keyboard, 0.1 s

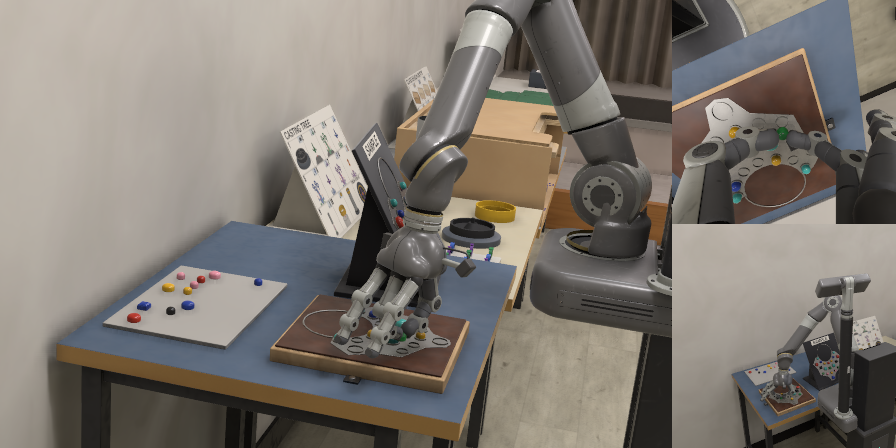R 151 629 1496, -9 99 -10, -65 -14 -75, 8, tips 0 -18 158, 30 111 167, 0 13 161, -30 110 167. Camera 1525, 2 29 96, 100 -8 0

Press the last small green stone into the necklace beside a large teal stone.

> d1 f4 x8
